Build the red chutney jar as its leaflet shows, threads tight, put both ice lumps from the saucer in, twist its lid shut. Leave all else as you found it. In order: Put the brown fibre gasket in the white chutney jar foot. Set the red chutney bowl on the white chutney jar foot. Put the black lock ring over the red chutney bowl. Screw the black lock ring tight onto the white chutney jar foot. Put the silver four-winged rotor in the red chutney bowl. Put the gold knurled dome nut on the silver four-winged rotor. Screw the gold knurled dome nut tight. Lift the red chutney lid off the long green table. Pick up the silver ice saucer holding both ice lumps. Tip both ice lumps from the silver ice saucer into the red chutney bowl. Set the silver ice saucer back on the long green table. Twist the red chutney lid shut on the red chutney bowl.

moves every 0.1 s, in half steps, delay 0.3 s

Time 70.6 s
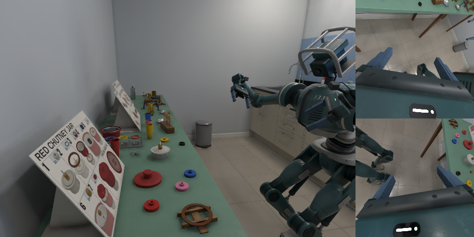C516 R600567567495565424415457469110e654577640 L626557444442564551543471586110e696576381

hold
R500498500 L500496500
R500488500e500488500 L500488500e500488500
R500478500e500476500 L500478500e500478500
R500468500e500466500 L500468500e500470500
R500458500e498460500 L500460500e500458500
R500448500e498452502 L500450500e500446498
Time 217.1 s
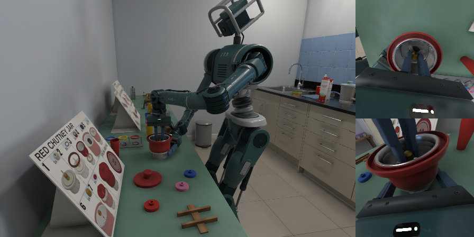C516 R476610486448528419416500554094e528574598 L478595485500600500400500502017e534536436

L502502502500606500500
L502502502500604500500
L502502502500606500500
L502502500498606500500e494484499
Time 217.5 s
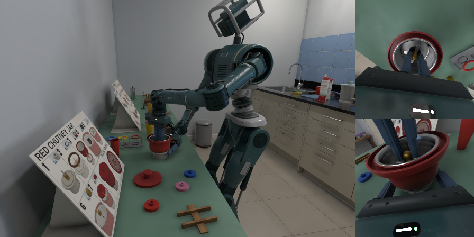C516 R476610486448528419416500554094e528574598 L477595485500600500438500578017e533532435

L502502500498606500500
R500500500 L500500500502468500500
L498500500502424500500
hold
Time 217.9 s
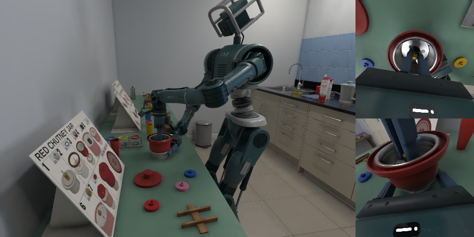C516 R476610486448528419416500554094e529574598 L478595485499600499511501599018e532529435

hold
hold
L500500500500514500500
L500500500500528500500
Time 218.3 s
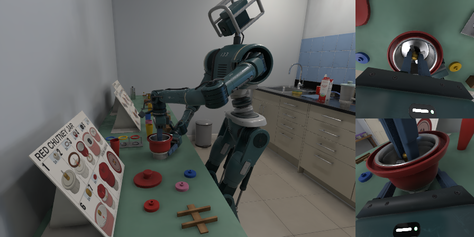C516 R477610486449528419415500553094e528574598 L478595485500600500478500598017e533530435

L500500500500532500500
L500500500500532500500
L500500500500534500500
L500500500500534500500
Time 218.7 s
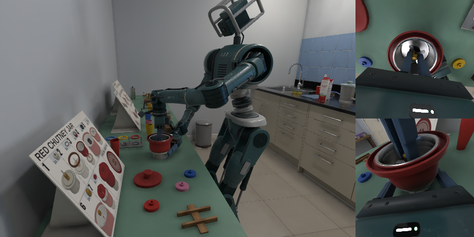C516 R476610486448528419416500554094e529574598 L478595485500600500493500600017e533530435

L500500500500534500500
L500500500500532500500
L500500500500532500500
L500500500500530500500
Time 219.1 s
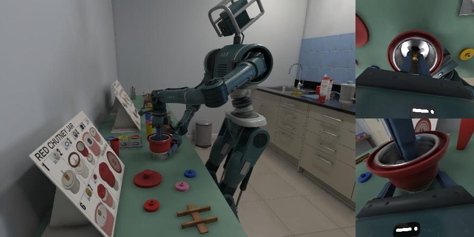C516 R476610486448528419416500554094e529574598 L478595485500600500518500598018e532529435

L500500500500518500500
hold
hold
R500500500500500500516 L500500500500500500510
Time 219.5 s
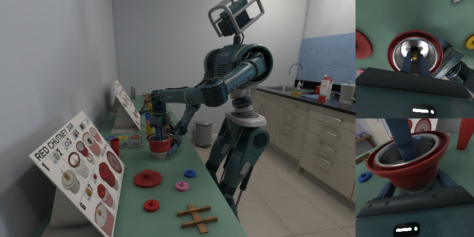C516 R476610486448528419416500554094e528574598 L477595485499600500537500593017e532529435

hold
hold
hold
hold
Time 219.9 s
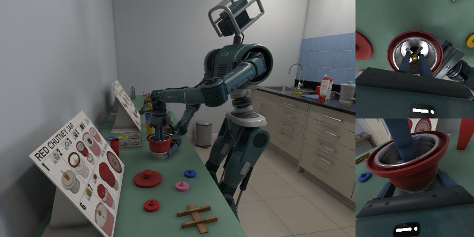C516 R476610486448528419416500554103e528574598 L477595485499600500537500593027e532529435

hold
R514492523 L500472500500500500529
R530484548 L500442500
R541478568 L498420500
R544470575500502500500 L499414496498498500500
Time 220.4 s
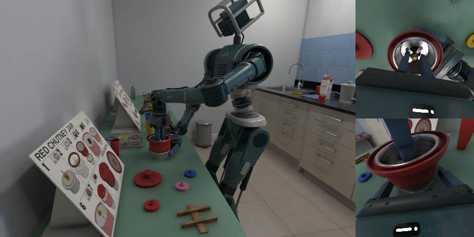C516 R478609487448528419416500554110e528574600 L478593485500600500537500593028e532528434

R526454573500506498500 L495422471498490500500
R504438570503510496500 L492438442500480500500
R483424564505514495500 L488456419500472500500
R472416558505516493500 L484472406500468498500
